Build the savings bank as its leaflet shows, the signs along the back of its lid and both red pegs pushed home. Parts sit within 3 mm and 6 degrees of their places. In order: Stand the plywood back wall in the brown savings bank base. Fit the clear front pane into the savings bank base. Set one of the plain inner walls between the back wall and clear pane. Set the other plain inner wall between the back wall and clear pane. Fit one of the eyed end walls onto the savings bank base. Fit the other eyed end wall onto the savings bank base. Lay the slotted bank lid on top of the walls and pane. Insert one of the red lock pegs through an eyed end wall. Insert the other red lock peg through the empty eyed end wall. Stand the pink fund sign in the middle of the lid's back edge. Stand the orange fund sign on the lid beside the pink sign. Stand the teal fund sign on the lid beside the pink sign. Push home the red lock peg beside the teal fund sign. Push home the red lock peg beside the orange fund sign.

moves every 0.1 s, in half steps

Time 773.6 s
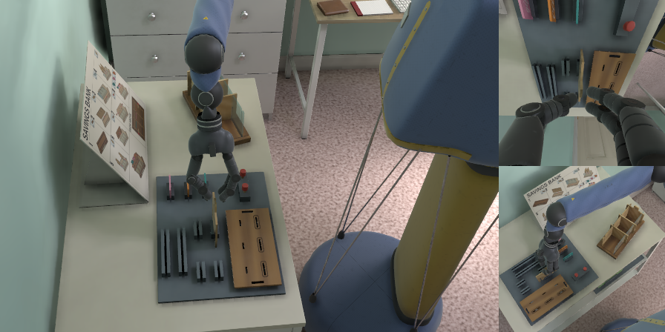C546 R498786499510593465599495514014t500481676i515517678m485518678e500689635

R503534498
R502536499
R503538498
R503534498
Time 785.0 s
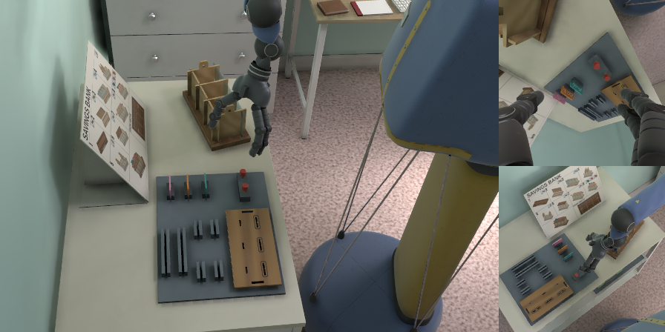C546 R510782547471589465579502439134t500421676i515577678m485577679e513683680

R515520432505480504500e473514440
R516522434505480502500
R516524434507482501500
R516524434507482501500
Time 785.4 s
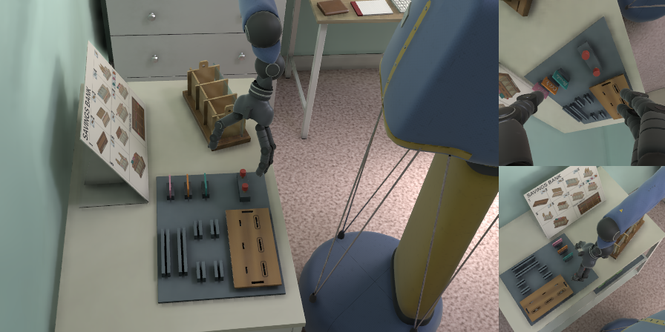C546 R513787533474590465587506451134t500421676i515577678m485577679e506685664

R516524434509482500500
R517524436509480500500
R517524436509480500500
R516526438511482499500e485508424
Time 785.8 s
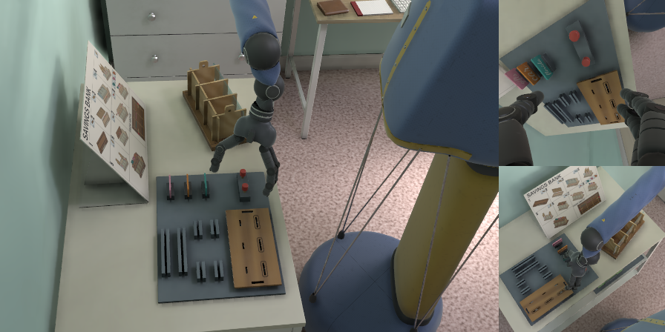C546 R516793519480593468593508465134t500421676i515577678m485577679e502688646

R514526439510482497500e490502421
R515526441511480496500e491502423
R515524441511480496500e494508423
R515524441511480496500
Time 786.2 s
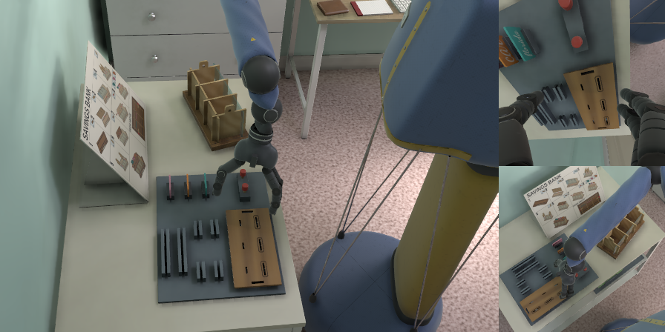C546 R519799506487596474598508480134t500421676i515577678m485577679e500689628

R514524444511480496500
R513524447510480494500
R512522447509480495500
R511522450509478495500
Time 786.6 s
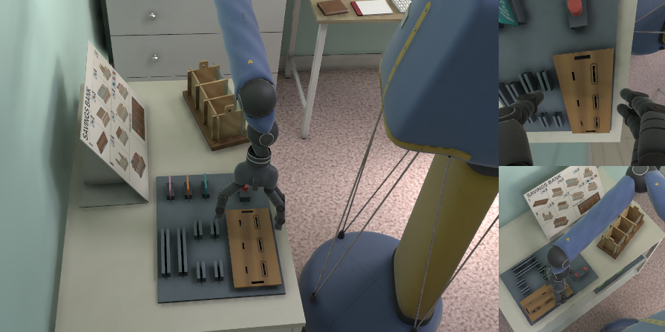C546 R522805495494598480600505496134t500421676i515577678m485577679e500691612

R511522450509480495500
R510522453509482495500
R508518466505486497500
R506510478503492498500
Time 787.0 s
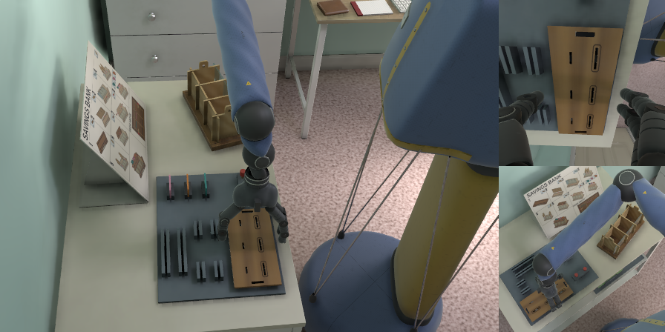C546 R524810486501599485600501510134t500421676i515577678m485577679e501693598

R505504488
R503502494500498500500
R501500497
hold
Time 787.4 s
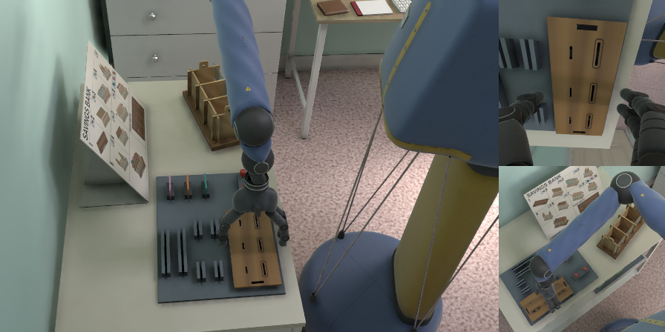C546 R524811484502599486599500512134t500421676i515577678m485577679e502693596

hold
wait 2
R502508499
R503520498
R504524500
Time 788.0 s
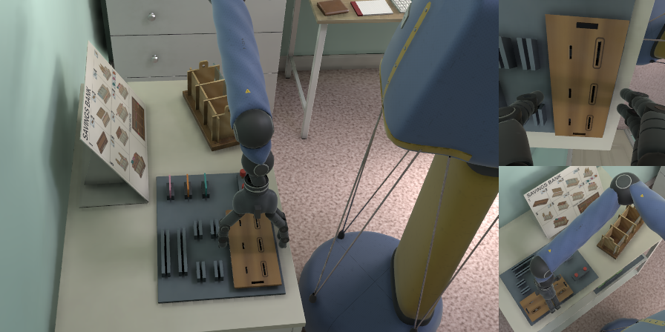C546 R524813484502599486599500512134t500421676i515577678m485577679e502695596

R503522501
R501518502e501508502
R502514499
R502506499
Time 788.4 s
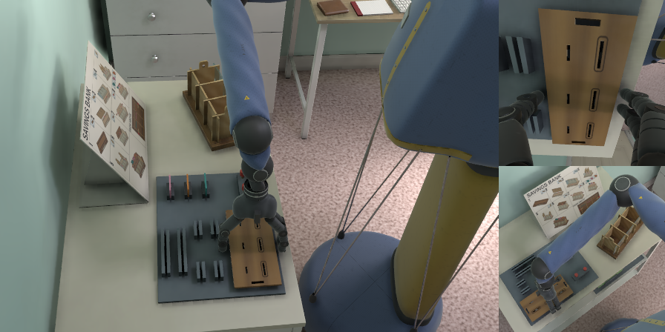C546 R524818484501599486599500512134t500421676i515577678m485577679e502697595

R502500499499500498500
Rt500507500i500497499m500497499
Rt500514500i500489499m500489499
Ri500489500m500489500
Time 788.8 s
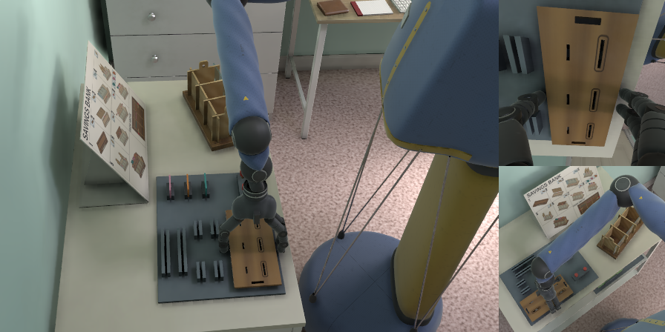C546 R524818484502599486599499512124t500427676i515574678m485573678e502698596

Ri500487500m500488500
Rt500500501i500496501m500496501
Rt500514503i500487502m500486502
Rt500530502i500478502m500478502
